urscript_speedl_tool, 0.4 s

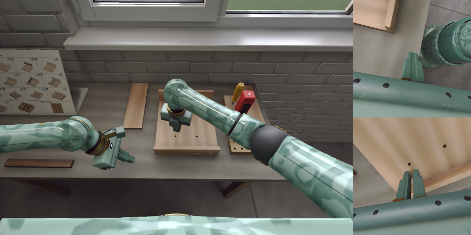R 2 576 348, 1 100 -1, 96 -1 -27, 6. L -161 548 206, 49 87 -1, 0 -1 -100, 0. Base. Head 0 55. Camera 663, 0 82 57, 100 0 0

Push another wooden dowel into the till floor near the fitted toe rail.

speedl(in_tool([-0.003, -0.015, 0.031, 0.00, 0.02, -0.01]), a=5) # right
rq_move(255) # right
speedl(in_tool([0.000, 0.000, 0.000, 0.00, 0.00, 0.00]), a=5) # left
rq_move(255) # left
set_base([0.000, 0.000, 0.000])
set_head([0.00, 0.00])
